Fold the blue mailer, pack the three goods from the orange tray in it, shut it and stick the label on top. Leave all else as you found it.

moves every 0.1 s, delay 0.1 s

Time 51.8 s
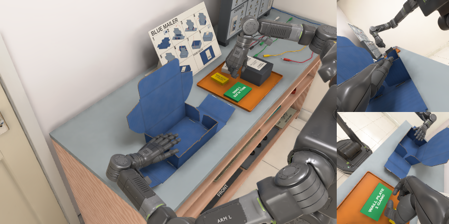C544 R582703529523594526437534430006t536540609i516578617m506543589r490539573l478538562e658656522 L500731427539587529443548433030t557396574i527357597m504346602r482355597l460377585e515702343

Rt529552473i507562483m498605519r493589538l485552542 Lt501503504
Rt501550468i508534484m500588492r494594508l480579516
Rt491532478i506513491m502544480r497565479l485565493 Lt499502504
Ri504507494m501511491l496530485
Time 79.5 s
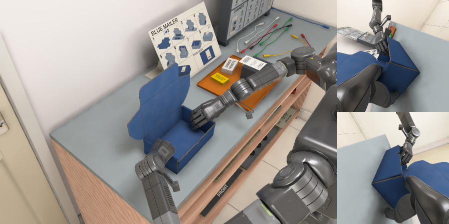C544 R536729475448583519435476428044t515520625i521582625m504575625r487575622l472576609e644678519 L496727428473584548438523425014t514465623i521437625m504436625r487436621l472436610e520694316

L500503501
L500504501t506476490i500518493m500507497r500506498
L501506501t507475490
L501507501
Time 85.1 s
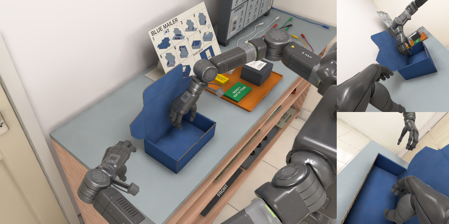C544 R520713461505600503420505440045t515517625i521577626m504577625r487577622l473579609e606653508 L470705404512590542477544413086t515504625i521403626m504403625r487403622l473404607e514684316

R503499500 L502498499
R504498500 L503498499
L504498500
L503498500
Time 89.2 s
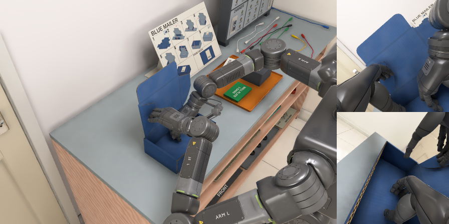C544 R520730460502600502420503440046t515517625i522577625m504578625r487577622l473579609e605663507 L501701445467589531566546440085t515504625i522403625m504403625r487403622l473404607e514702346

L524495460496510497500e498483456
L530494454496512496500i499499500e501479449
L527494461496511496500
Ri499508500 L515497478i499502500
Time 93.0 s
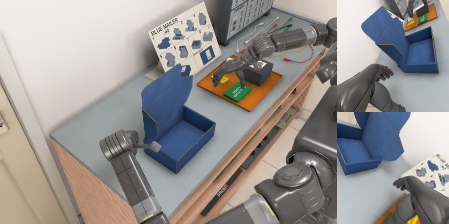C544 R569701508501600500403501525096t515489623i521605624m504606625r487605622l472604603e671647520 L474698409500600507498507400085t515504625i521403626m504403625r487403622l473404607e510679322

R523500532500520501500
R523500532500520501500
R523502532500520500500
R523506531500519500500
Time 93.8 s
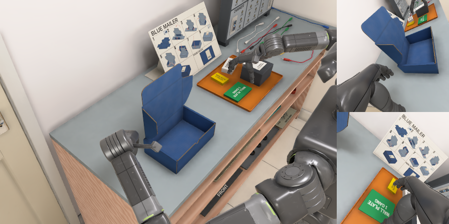C544 R585712531500600500425501566096t515489623i521605624m504606625r487605622l472604603e682654517 L474699409500600507498507400085t515504625i521403626m504403625r487403622l473404607e510679322

hold
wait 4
R500499499 L501499499
hold
hold
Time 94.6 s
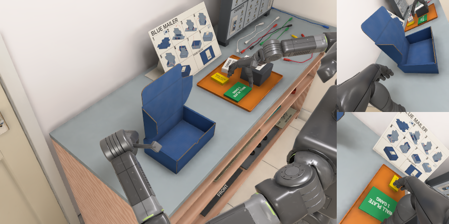C544 R585714531500600500425500566096t515489623i521605624m504606625r487605622l472604603e682654517 L474699409500600507498507400085t515504625i521403626m504403625r487403622l473404607e510679322

R500499500
hold
R500500500t500502501i500498501m500497500r500498500l500499501
R501512499
R501528500e495503502
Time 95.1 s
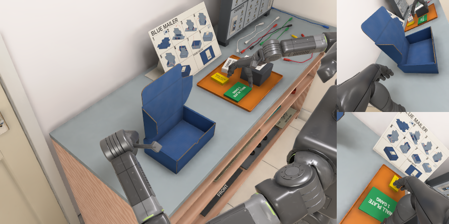C544 R585714531500600500425500566096t515489623i521605625m504604625r487604622l472603603e682654517 L474699409500600507498507400085t515504625i521403626m504403625r487403622l473404607e510679322

R501535500e492503503
R500530500
R500521500
R501513499
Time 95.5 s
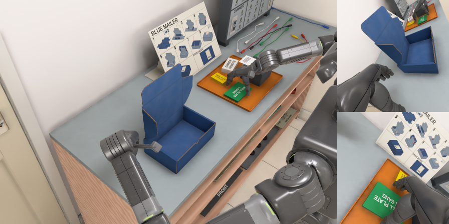C544 R585728531500600500425500566096t515491624i521603625m504603625r487603622l472602604e679656518 L474699409500600507498507400085t515504625i521403626m504403625r487403622l473404607e510679322

R501506499
hold
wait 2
Rt500504500i500496500m500495500r500497500l500496502
Rt500505500m500494500r500496500
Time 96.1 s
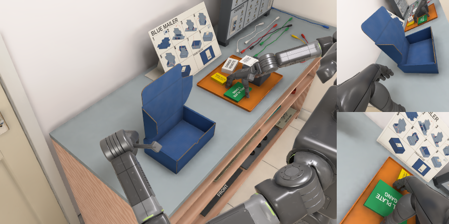C544 R585730531500600500425500566096t515491624i521603625m504603625r487603622l472602604e679657518 L474699409500600507498507400085t515504625i521403626m504403625r487403622l473404607e510679322

Rt500505500i500495500m500494500r500496500l500496502
Rt500505500i500495500m500494500r500496500l500495502
Rt500506500i500495500m500494500r500496500l500495502
Rt500506500i500495500m500494500r500496500
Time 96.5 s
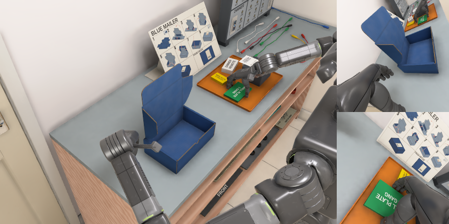C544 R585730531500600500425500566084t515497624i521597625m504595625r487598622l472595607e679657518 L474699409500600507498507400085t515504625i521403626m504403625r487403622l473404607e510679322

Rt500506500i500495500m500495500r500496500l500495501
Rt499500500i500495500m500500501r500496500l500493501
Rt500504500i500499500m500499500r500493500l500498501
Rt500509501i500498501m500498500r500494500
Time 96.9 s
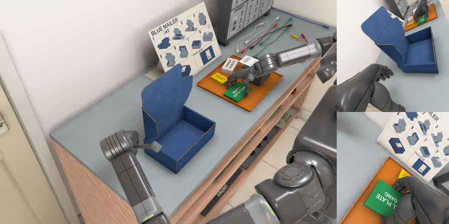C544 R585730531500600500425500566077t515500624i521591625m504592625r487591622l472587609e679657518 L474699409500600507498507400085t515504625i521403626m504403625r487403622l473404607e510679322

Rt501515501i500496501m500497500r500499500l500502500
Ri500494501m500497500
R501497500t500513500i500494500m500496500
R501492500
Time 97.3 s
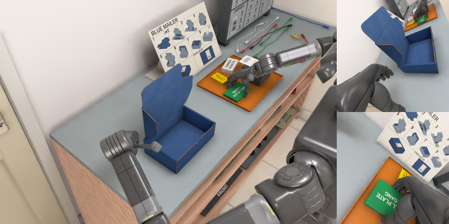C544 R585730531500600500425500566074t516503625i521592626m504592625r487592622l472589609e679657518 L474699409500600507498507400085t515504625i521403626m504403625r487403622l473404607e510679322

R500482499t499512500
R500468499
R500464499
R501476499
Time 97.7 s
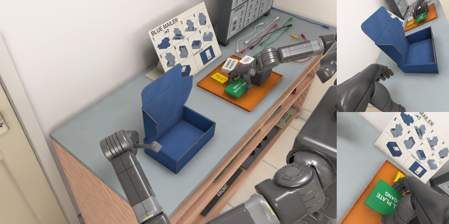C544 R585719531500600500425500566074t515503624i521592625m504592625r487592622l472589609e681655517 L474699409500600507498507400085t515504625i521403626m504403625r487403622l473404607e510679322

hold
hold
R500499500
R500498500
R500482500
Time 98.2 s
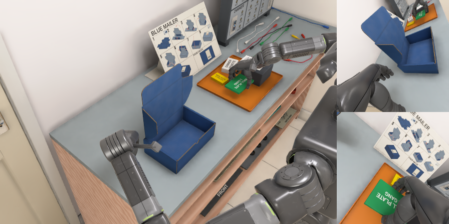C544 R585717531500600500425500566074t515503624i521592625m504592625r487592622l472589609e681654517 L474699409500600507498507400085t515504625i521403626m504403625r487403622l473404607e510679322

R499462498
R493457487
R484467474e484486506
R475481464500499500500e471483507
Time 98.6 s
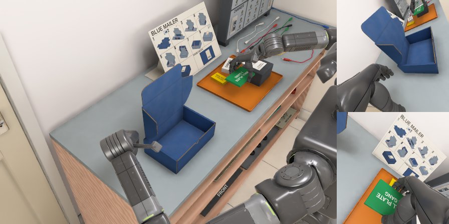C544 R582703526500600500425500566074t515503624i521592625m504592625r487592622l472589609e679651518 L474698409500600507498507400085t515504625i521403626m504403625r487403622l473404607e510679322

R471492459
R470500457
R469501455500499500500
R470500455
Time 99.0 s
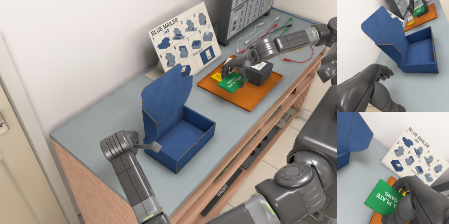C544 R569702509500600500424500565074t515503624i521592625m504592625r487592622l472589609e662646521 L474699409500600507498507400085t515504625i521403626m504403625r487403622l473404607e510679322

R471499456e450489501
R470500456e446487497
R469500457500499500500e444489493
R468500459e445492490
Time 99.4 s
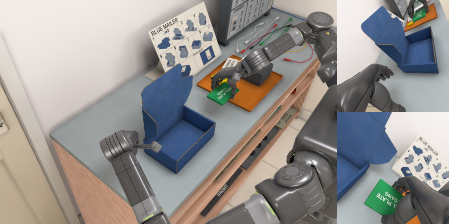C544 R556702491500600500424500565074t515503624i521592625m504592625r487592622l472589609e640641520 L474699409500600507498507400085t515504625i521403626m504403625r487403622l473404607e510679322

R467499460e446495486
R466499460e446496482
R466499461500499501500e449498479
R465499461e451499476
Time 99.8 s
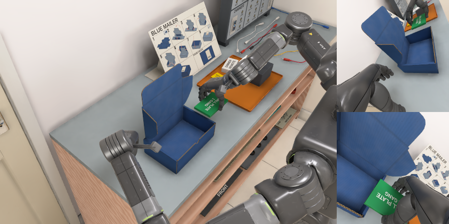C544 R542702474500600500423500564074t515503624i521592625m504592625r487592622l472589609e618639513 L474699409500600507498507400085t515504625i521403626m504403625r487403622l473404607e510679322

R466499461e453498472
R465501463
R464505466
R470519481
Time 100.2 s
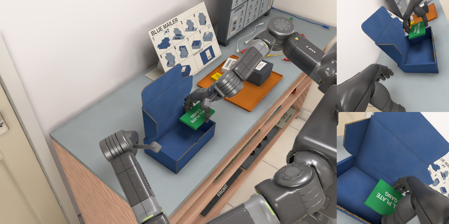C544 R527703459500600500423500564074t515503624i521592625m504592625r487592622l472589609e599640501 L474699409500600507498507400085t515504625i521403626m504403625r487403622l473404607e511679321

R478535497
R489546506e490527496
R497550505e492528497
R501540502e495523498
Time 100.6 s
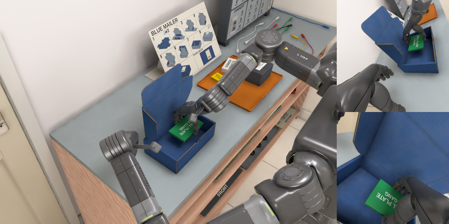C544 R520721458500600500423500564074t515503624i521592625m504592625r487592622l472589609e593650497 L474699409500600507498507400085t515504625i521403626m504403625r487403622l473404607e510679322

R502527500e497516498
R501514500
R501510501
R501505501
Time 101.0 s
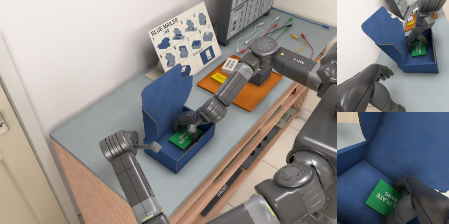C544 R520729458500600500423500564074t515503624i521592625m504592625r487592622l472589609e592655497 L474699409500600507498507400085t515504625i521403626m504403625r487403622l473404607e511679321

hold
hold
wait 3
R502499501
hold
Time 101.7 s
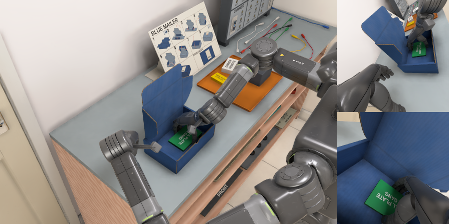C544 R520730458500600500423500564074t515503624i521592625m504592625r487592622l472589609e592656497 L474699409500600507498507400085t515504625i521403626m504403625r487403622l473404607e511679322

hold
R502498500
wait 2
Rt500507500i500496500m500497500
R501498500t500501500i500499500m500499500r500499500
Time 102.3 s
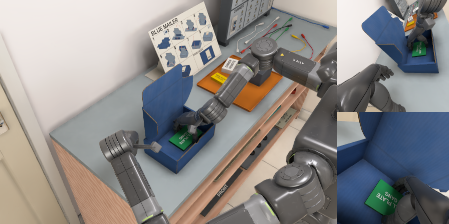C544 R520730458500600500423500564075t515502624i521592625m504592625r487592622l472589609e593656497 L474699409500600507498507400085t515504625i521403626m504403625r487403622l473404607e511679322

R501497500t500499500i500501500m500501500r500501500l500501500
Rt500499500i500502500m500502500r500502500l500502499
R501496500t500499500i500503500m500503500r500503500l500503499
R502492500t500498500i500503500m500503500r500503500l500504499
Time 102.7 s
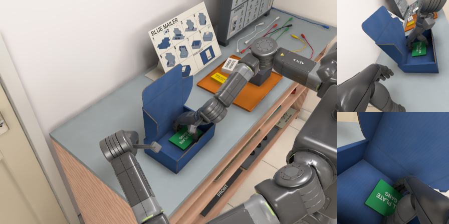C544 R520729458500600500423500564079t515500624i521594625m504594625r487594622l473589609e593655497 L474699409500600507498507400085t515504625i521403626m504403625r487403622l473404607e510679322

R505475498t500493500i500507500m500507500r500507500l499510496
R508456495t500490500i500509500m500510500r500510500l500509496e505475503
R510445494m500507500l500508497e507465502
R513446497500501500500l499507497
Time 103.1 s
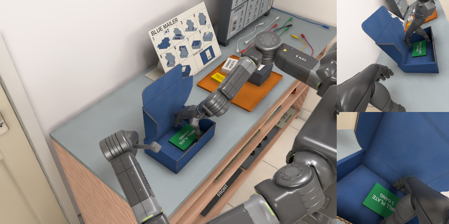C544 R523714457499600500423500564096t515490624i521604625m504604626r487604622l473598605e595646498 L474699409500600507498507400085t515504625i521403626m504403625r487403622l473404607e510679322

R521457509500505499500
R531470523500509499500
R537485535500512499500e531489522
R539494540500513499500e534494523
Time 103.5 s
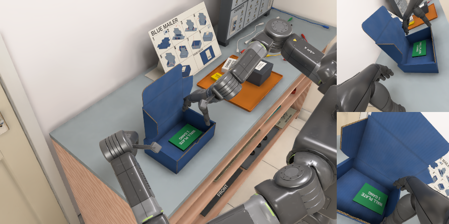C544 R533701465500600500430500572096t515490624i521604625m504604626r487605622l472602604e605638504 L474699409500600507498507400085t515504625i521403626m504403625r487403622l473404607e510679322

R539499541500514499500e535498522
R538499541500514499500e535499520
R537500542500514498500e537500518
R536499543500514498500e538501516
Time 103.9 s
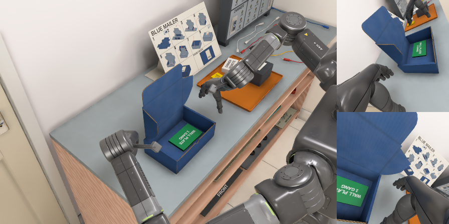C544 R549701482501600500446501584096t515490624i521604625m504604626r487605622l472602604e620638513 L474699409500600507498507400085t515504625i521403626m504403625r487403622l473404607e510679322

R531499547501515499500e537501514
R526500550501516499500
R520499552500516499500
R517499553500515499500
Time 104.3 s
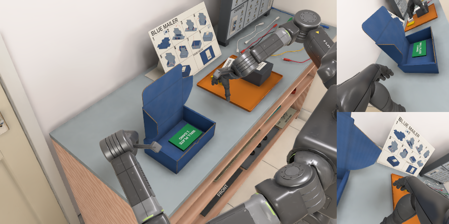C544 R559701502503600500466501594096t515490624i521604625m504604626r487605622l472602604e634639518 L474699409500600507498507400085t515504625i521403626m504403625r487403622l473404607e511679321

R516499554501515499500
R516499553501516499500e519502503
R517499554500516499500e515501502
R516499553500515499500e513503502
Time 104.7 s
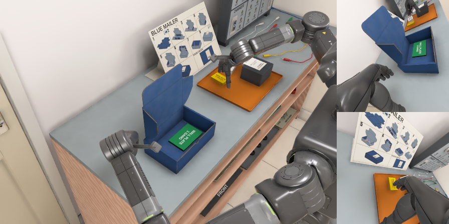C544 R566701524504600499487502599096t515490624i521604625m504604626r487605622l472602604e643641520 L474699409500600507498507400085t515504625i521403626m504403625r487403622l473404607e510679322

R516499554501516499500e510504502
R516499554501516499500e506504502
R516498553501516500500e503503500
R517499553501515499500e499502500
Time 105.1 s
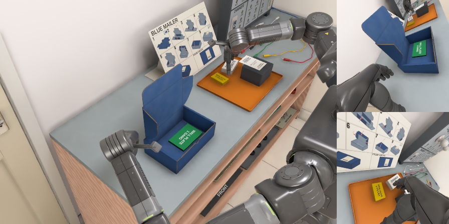C544 R572701547505600498510502599096t515490624i521604625m504604626r487605622l472602604e646643521 L474699409500600507498507400085t515504625i521403626m504403625r487403622l473404607e510679322

R517499553501515499500
R516499554501516499500
R516500553501516500500
R515502551501515500500
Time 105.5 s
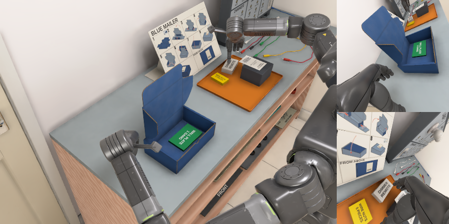C544 R578701569506600497532501595096t515490624i521604625m504604626r487605622l472602604e642645521 L474699409500600507498507400085t515504625i521403626m504403625r487403622l473404607e511679321

R512514542501512499500
R508526529501509499500
R505522515
hold
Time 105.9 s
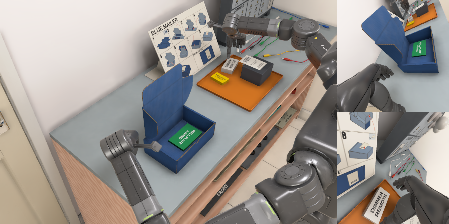C544 R582709583507600496545501590096t515490624i521604625m504604626r487605622l472602604e636650520 L474699409500600507498507400085t515504625i521403626m504403625r487403622l473404607e511679321

R500499499
hold
hold
hold
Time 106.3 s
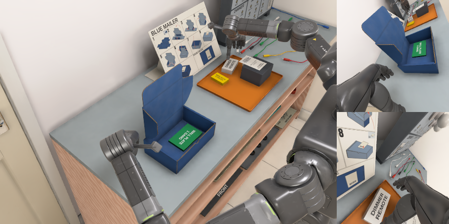C544 R582709583506600497544500590096t515490624i521604625m504604626r487605622l472602604e636650521 L474699409500600507498507400085t515504625i521403626m504403625r487403622l473404607e511679321

hold
R499500499
hold
hold
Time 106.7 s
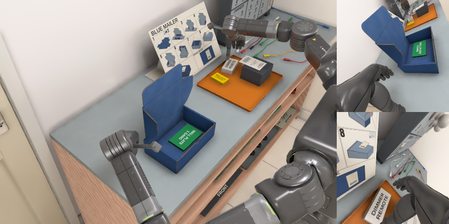C544 R581710583506600497544500590096t515490624i521604625m504604626r487605622l472602604e635651520 L474699409500600507498507400085t515504625i521403626m504403625r487403622l473404607e511679321

hold
R501509499t500499500i500501500m500501500r500501500l500502499e497501500
R502519500t500494497i500506497m500507497r500507497l500504497
R502526500t500488494i500512494m500512494r500512494l501508495
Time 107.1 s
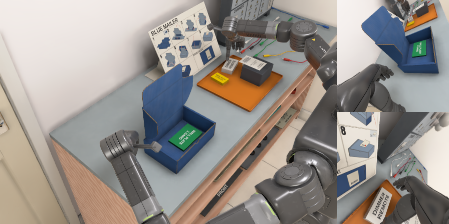C544 R581714582506600497544500590096t515487623i521606624m504606625r487607621l472603603e635652520 L474699409500600507498507400085t515504625i521403626m504403625r487403622l473404607e510679321

R502528500t498490494i500508495m500511494r501509495
R501528499i500507495r500506496l500506496
R501525499t499498499i500506496l499505497
R500519500t501499499l499504496
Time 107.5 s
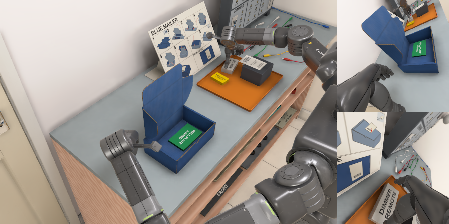C544 R582725583506600497544500590096t514478618i521614620m504617619r487617615l473610598e633657520 L474699409500600507498507400085t515504625i521403626m504403625r487403622l473404607e510679321

R501512500l499504497
hold
R501500499
hold
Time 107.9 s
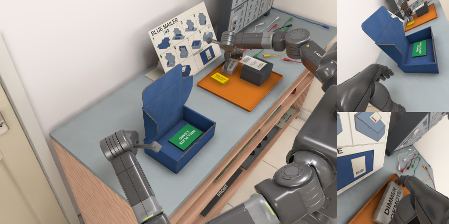C544 R582729583506600497544500590096t515477617i521617618m504617619r487617615l472614595e633659520 L474699409500600507498507400085t515504625i521403626m504403625r487403622l473404607e510679321

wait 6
Rt501506503i500493504m500495503r500496503l500495504
hold
Ri500493504m500495503r500495503l500495504
Rt500501501i500493503m500495503r500495503l500494504
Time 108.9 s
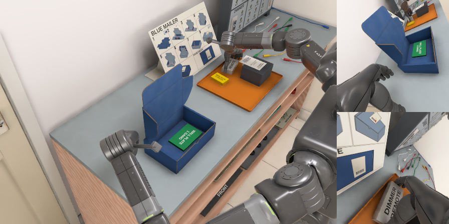C544 R582728583506600497544500590096t515482620i521610622m504612622r487613618l472609599e633659520 L474699409500600507498507400085t515504625i521403626m504403625r487403622l473404607e510679321

Ri500494503m500495503r500495503l500493505
Rt500503502i500499500m500495502r500495503
Rm500495502r500495502
R501499499t500501500m500495501r500494501l500496502
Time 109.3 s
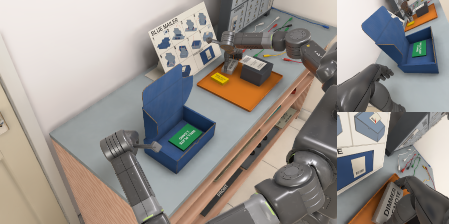C544 R582728583506600497544500590096t515483621i521607623m504606625r487607622l472601604e633659520 L474699409500600507498507400085t515504625i521403626m504403625r487403622l473404607e510679321

Rm500495500r500495500l500496502
Rt500507502m500499500r500501500l500502499
R501499500t499513504i500497501r501500500
Rt499517505i500495502m500499501r500499500
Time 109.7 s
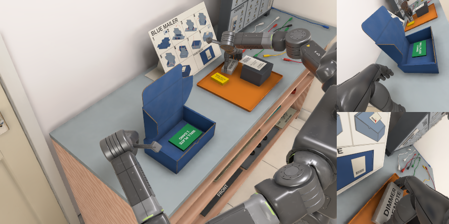C544 R582728583506600497544500590096t515485622i521607623m504605625r487605622l472600605e633659520 L474699409500600507498507400085t515504625i521403626m504403625r487403622l473404607e510679321

R501496500t500514504m500495501
R501491500t500512504r500497501
R501479500i500494502r500496501
R501464499e505481500
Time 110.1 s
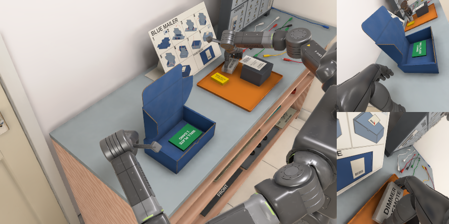C544 R582725583506600497544500590096t516486622i521607623m503605625r487605621l472602604e634657520 L474699409500600507498507400085t515504625i521403626m504403625r487403622l473404607e510679321

R501464499t499512503r500497501
R501479499
R501495499
hold
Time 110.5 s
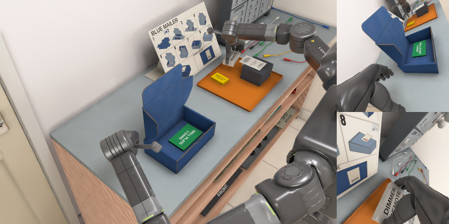C544 R582716583506600497544500590096t515486622i521607623m503605626r487605622l472602604e635653521 L474699409500600507498507400085t515504625i521403626m504403625r487403622l473404607e511679321

hold
R501477498
R500457494500497500500
R496457483500491500500
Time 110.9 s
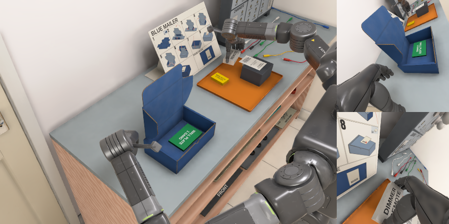C544 R582708582506600497543500590096t515486622i521607623m503605626r487605622l472602604e637649521 L474699409500600507498507400085t515504625i521403626m504403625r487403622l473404607e510679321

R493474472500484500500e522483501
R492488468500481500500
R492495467500481500500
R491499466500480500500
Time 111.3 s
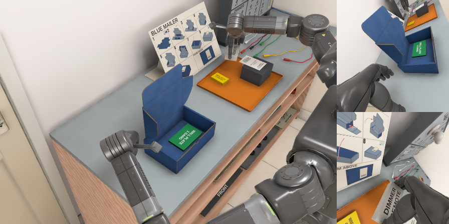C544 R579701572507600499523500597096t515486622i521607623m503605626r487605622l472602604e644644521 L474699409500600507498507400085t515504625i521403626m504403625r487403622l473404607e510679321

R491499466500480500500
R491498466499480500500t498511503m501495501
R491498467499481500500
R491499467499480500500e511498500
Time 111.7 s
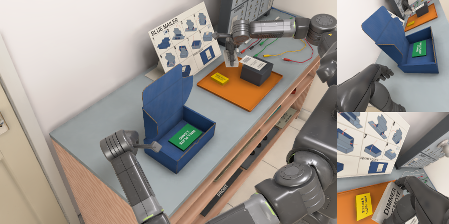C544 R574701556507600501491500600096t515486622i521607624m504605626r487605622l472602604e652644521 L474699409500600507498507400085t515504625i521403626m504403625r487403622l473404607e510679322

R492499467500480500500e510497498
R492498467500481501500e509497499
R492499466499481500500
R491498467499480500500t500511503i500496501
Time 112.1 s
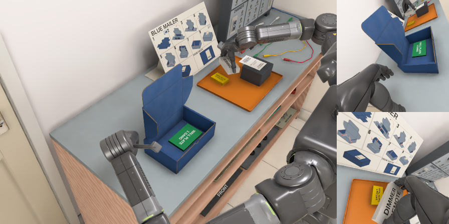C544 R571701543507600503464500593096t514485622i521607624m504605626r487605622l472602604e656643521 L474699409500600507498507400085t515504625i521403626m504403625r487403622l473404607e510679322

R491499466500480500500
R492499467500480500500
R492498467499481500500
R491498467499480501500e500498499
